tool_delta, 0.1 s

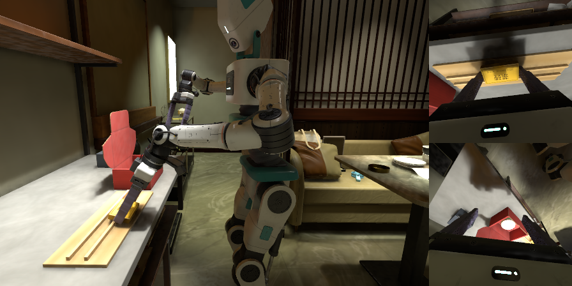R -199 156 1189, -26 94 -23, 66 0 -75, 128. L -265 341 652, -50 86 0, 3 2 -100, 100. Base. Camera 373, 0 21 98, 100 -1 0

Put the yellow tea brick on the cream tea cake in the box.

R500500500 L493499487500500500494 B500500500
